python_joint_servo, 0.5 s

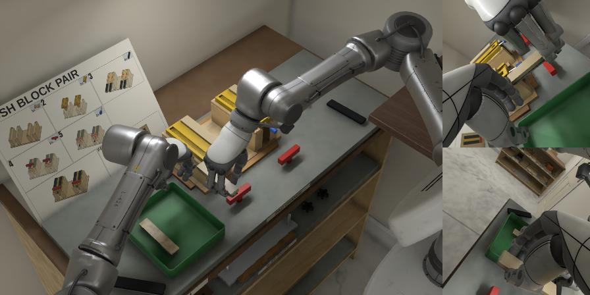R joints 88 56 -75 121 103 -49 -8, 535 -19 144, 0 0 -100, 2 100 0, 19, tips 16 34 134, 26 69 135, 7 69 135, -11 46 60. L joints 73 48 -55 104 97 -65 -25, 641 50 128, 10 0 -99, 0 100 0, 34, tips 14 -25 134, 25 -76 136, 7 -76 136, -11 -43 71. Torso joints 644. Base. Camera -17 533 1127, 48 -47 -74, -70 -71 -1
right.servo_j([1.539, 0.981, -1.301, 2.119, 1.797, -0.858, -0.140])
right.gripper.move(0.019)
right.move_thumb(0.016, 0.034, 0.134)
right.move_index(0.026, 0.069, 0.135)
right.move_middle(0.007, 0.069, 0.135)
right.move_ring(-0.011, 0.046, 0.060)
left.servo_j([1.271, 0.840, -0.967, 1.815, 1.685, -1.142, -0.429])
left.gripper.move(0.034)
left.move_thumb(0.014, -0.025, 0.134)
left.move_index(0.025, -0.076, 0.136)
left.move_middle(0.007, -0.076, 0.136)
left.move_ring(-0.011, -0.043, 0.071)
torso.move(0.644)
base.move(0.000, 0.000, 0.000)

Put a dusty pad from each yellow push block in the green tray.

right.servo_j([1.527, 0.750, -1.391, 1.986, 1.608, -0.785, -0.037])
right.gripper.move(0.004)
right.move_thumb(0.016, 0.055, 0.127)
right.move_index(0.024, 0.058, 0.132)
right.move_middle(0.006, 0.057, 0.131)
left.servo_j([1.443, 0.581, -0.987, 1.469, 1.612, -1.152, -0.517])
left.gripper.move(0.035)
left.move_index(0.025, -0.076, 0.135)
left.move_ring(-0.011, -0.044, 0.070)
